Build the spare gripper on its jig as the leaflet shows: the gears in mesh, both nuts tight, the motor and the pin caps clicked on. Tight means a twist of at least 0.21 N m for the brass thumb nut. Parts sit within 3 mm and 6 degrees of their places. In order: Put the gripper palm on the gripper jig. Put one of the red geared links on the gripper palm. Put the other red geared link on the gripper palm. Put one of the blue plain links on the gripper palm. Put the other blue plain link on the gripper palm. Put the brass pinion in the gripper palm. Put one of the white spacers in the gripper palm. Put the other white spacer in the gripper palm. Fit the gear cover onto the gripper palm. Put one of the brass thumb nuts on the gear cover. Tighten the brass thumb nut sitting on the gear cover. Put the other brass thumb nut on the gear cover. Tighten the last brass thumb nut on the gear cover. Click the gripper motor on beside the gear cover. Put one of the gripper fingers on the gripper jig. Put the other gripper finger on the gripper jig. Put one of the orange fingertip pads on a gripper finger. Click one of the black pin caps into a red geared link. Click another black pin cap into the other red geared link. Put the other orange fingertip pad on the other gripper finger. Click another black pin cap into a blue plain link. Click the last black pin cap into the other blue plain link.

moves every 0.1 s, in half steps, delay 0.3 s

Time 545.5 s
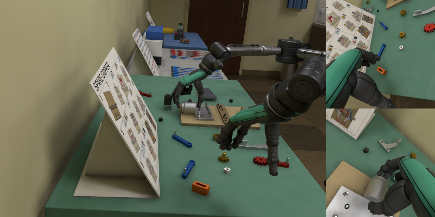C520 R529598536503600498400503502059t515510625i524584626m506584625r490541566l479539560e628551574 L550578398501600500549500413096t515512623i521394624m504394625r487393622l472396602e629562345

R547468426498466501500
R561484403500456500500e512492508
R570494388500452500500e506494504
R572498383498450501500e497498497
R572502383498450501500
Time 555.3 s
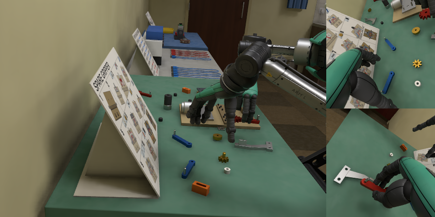C520 R568589488501600498477499403009t515534625i524558626m507558625r490542556l478542550e596551588 L535578436501600500549500413096t515512623i521394624m504394625r487393622l472396602e616562379

B523441500
B521446500
B519452499
B516460499
B512469499
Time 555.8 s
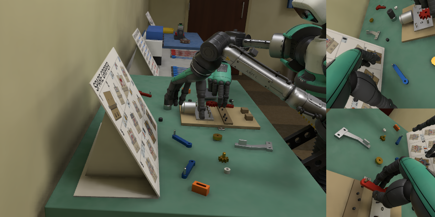C520 R555589521501600498476498403009t515534625i524558626m507558625r490542556l478542550e584551622 L522578469501600500549500413096t515512623i521394624m504394625r487393622l472396602e603562413

B509478500
B505488500
hold
hold
hold
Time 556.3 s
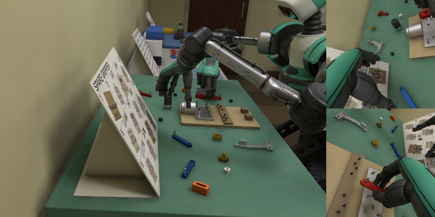C520 R549589539501600498476498403009t515534625i524558626m507558625r490542556l478542550e577551642 L515578487501600500549499413096t515512623i521394624m504394625r487393622l472396602e595562432

hold
hold
hold
hold
hold
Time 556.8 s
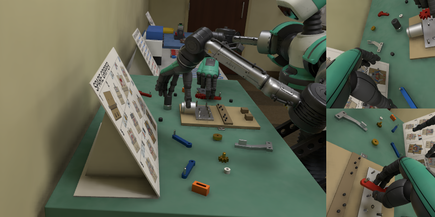C520 R549589539501600498476498403009t515534625i524558626m507558625r490542556l478542550e576551642 L515578487500600500549500413096t515512623i521394624m504394625r487393622l472396602e595562433

R508496488500504500500
R516496476500510500500
R528506458500518500500
R535522449499522498500
R528532458499518498500
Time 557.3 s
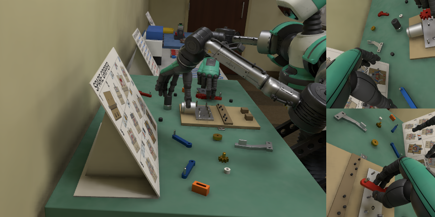C520 R550588537501600498474499403009t515534625i524558626m507558625r490542556l478542550e576551642 L515578487501600500549500413096t515512623i521394624m504394625r487393622l472396602e595562433

R515532479500512500500
R506518493
hold
hold
R500500500
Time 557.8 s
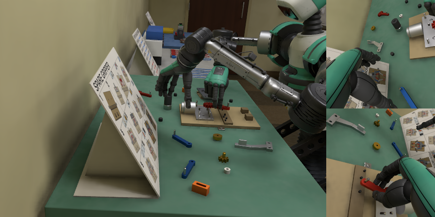C520 R556595528502600498461499408009t515534625i524558626m507558625r490542556l478542550e572552635 L515578486501600500549500413096t515512623i521394624m504394625r487393622l472396602e595562433

hold
hold
R499498503
hold
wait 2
R503504501
